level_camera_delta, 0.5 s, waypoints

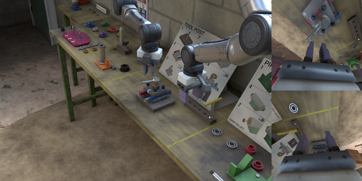R 200 639 935, 0 100 0, -86 0 -50, 51. L 53 632 1113, 0 100 -1, 94 0 -34, 20. Base. Camera 818, 0 55 84, 100 1 0

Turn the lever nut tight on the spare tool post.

R500500500500500500500 L465435529501500500540 B500500500
